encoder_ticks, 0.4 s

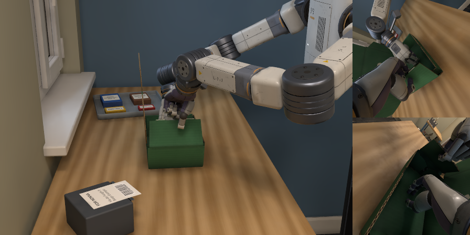R joints 57 27 -72 83 85 -58 -49, 538 -17 17, 7 1 -100, -3 100 1, 16, tips 15 33 123, 23 61 124, 6 66 125, -10 40 65, -21 39 59. L joints 70 45 -78 103 84 -58 -39, 535 113 115, 22 11 -97, -4 99 10, 0, tips 16 -40 103, 19 -55 107, 6 -45 64, -10 -42 56, -22 -42 51. Torso joints 739. Base. Camera 620 1270 579, -6 -94 -35, -100 7 0
2693,2356,1226,2994,3014,1391,1496,16,15,33,123,23,61,124,6,66,125,-10,40,65,-21,39,59,2848,2560,1159,3216,3006,1383,1610,0,16,-40,103,19,-55,107,6,-45,64,-10,-42,56,-22,-42,51,739,0,0,2048

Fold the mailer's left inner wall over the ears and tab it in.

2686,2353,1223,2981,3014,1394,1484,22,15,29,124,24,66,126,6,65,125,-10,41,64,-21,39,58,2755,2685,1276,3118,3318,1358,1294,12,17,-28,104,17,-66,107,6,-45,70,-10,-40,60,-21,-41,55,739,0,0,2048
